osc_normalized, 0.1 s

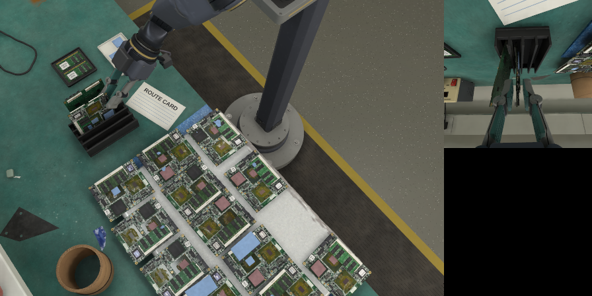R 543 -58 96, 73 -2 -69, 2 100 -1, 16. Camera 663 422 925, -27 -26 -93, -77 64 4

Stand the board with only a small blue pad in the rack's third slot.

[-0.036, -0.001, 0.035, 0.000, 0.000, 0.000, 0.67]
